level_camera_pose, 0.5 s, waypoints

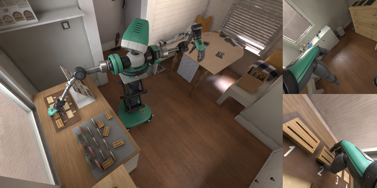R -772 1233 656, -19 94 27, -81 1 -59, 29, tips 14 17 124, 15 77 125, 6 45 63, -10 42 56, -22 41 51. L 492 676 946, 0 100 0, -45 0 89, 96, tips 15 12 123, 21 -106 124, 4 -106 125, -13 -107 122, -28 -104 102. Base. Camera 1268, 5 79 61, 100 -6 0
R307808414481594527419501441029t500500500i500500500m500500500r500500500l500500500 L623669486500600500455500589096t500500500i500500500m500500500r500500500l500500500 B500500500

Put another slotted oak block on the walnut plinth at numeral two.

R307808414481594527419501441030t500499500i500501500r500499500l501499500
